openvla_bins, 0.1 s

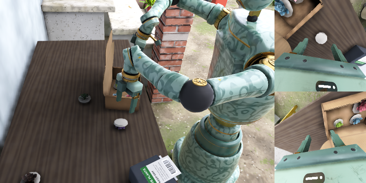R -23 -183 1126, -39 70 59, -3 64 -77, 65. L -49 52 887, -17 84 51, 63 49 -60, 79. Base. Camera 721, 8 -76 -64

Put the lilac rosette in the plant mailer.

128 128 128 128 128 128 151 126 135 131 127 127 127 184 128 128 128
